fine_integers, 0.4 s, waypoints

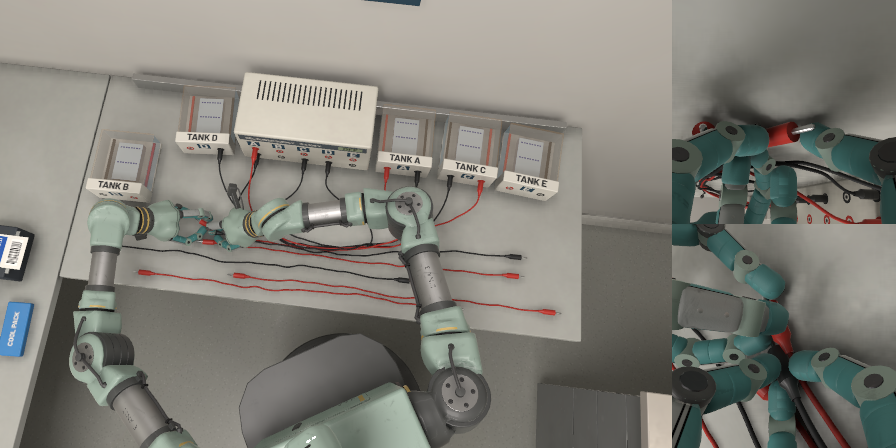R 573 94 17, 32 62 -72, -34 -63 -70, 9, tips 0 -11 146, 12 6 147, -11 5 147. L 613 119 22, -7 -64 -77, 90 29 -32, 24, tips 0 20 147, 16 -10 146, -18 -11 147. Base. Camera 187 -58 1242, 23 -10 -97, -39 -92 0
57293,9415,1722,-23122,5755,-2296,851,0,-1120,14644,1181,566,14659,-1142,500,14708,61254,11903,2222,14681,22615,-8701,2426,0,2049,14688,1625,-1030,14599,-1779,-1051,14668,0,0,0

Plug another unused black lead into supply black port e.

57296,9354,1887,-23121,5846,-2380,0,0,41,14014,-541,-347,13690,653,-395,13629,61404,12040,2506,14675,22606,-8699,2610,0,2034,14683,1989,-1072,14748,-1830,-1004,14654,4,9,2
